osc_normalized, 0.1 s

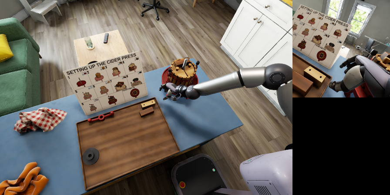R 575 161 134, 10 48 -87, 99 -2 11, 31, tips 12 9 104, 12 69 105, 5 37 62, -8 34 55. Base. Camera 208 403 850, 46 -18 -87, -36 -93 0

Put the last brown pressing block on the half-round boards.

[0.000, 0.000, 0.000, 0.000, 0.000, 0.000, 0.23, 0.000, 0.000, 0.000, 0.000, 0.000, 0.000, 0.000, 0.000, 0.000, 0.000, 0.000, 0.000, 0.000, 0.000, 0.000]
